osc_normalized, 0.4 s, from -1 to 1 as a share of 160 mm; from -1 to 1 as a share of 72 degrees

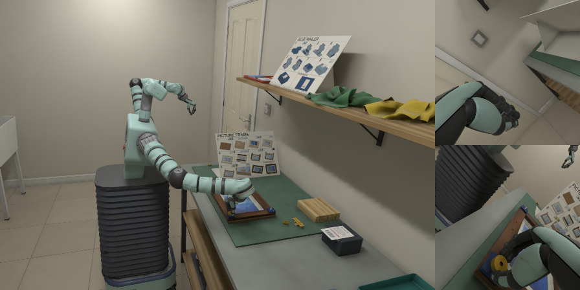R 406 -562 897, 1 1 -100, 1 100 1, 22, tips 13 21 105, 20 56 105, 6 56 105. L 411 361 1155, 1 0 -100, -100 3 -1, 0, tips 12 -36 104, 20 -41 105, 6 -43 105. Base. Camera -44 -1661 1635, 30 90 -33, 95 -30 5

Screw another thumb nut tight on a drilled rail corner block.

[-0.008, -0.003, -0.004, 0.001, 0.000, -0.265, 0.89, 0.001, 0.018, -0.006, 0.000, -0.009, -0.001, 0.000, -0.009, 0.002, -0.001, -0.003, 0.001, 0.000, 0.000, 0.000, 1.00, 0.000, 0.000, 0.000, 0.000, 0.000, 0.000, 0.000, 0.000, 0.000, 0.000, 0.000, 0.000]
